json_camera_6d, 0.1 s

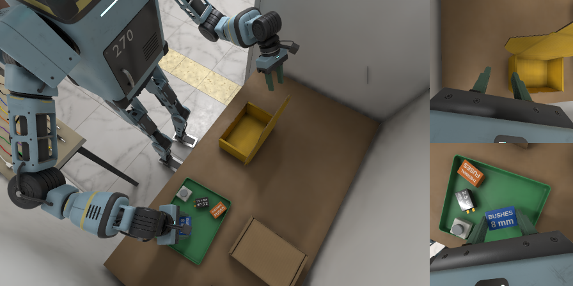R -104 283 776, 38 36 85, 3 92 -40, 59. L 228 -222 852, 31 71 63, -74 60 -32, 45. Base. Camera 876, -4 -39 -92
{"right": {"position": [-0.104, 0.283, 0.776], "rotation": [0.924, -0.181, -0.338, 0.034, 0.917, -0.398], "gripper": 0.059}, "left": {"position": [0.228, -0.222, 0.852], "rotation": [0.602, 0.363, -0.711, -0.736, 0.598, -0.318], "gripper": 0.045}, "base": [0.000, 0.000, 0.000]}

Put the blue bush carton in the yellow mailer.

{"right": {"position": [-0.090, 0.246, 0.749], "rotation": [0.909, -0.167, -0.382, -0.012, 0.906, -0.424], "gripper": 0.057}, "left": {"position": [0.228, -0.222, 0.852], "rotation": [0.603, 0.363, -0.711, -0.736, 0.598, -0.319], "gripper": 0.045}, "base": [0.000, 0.000, 0.000]}
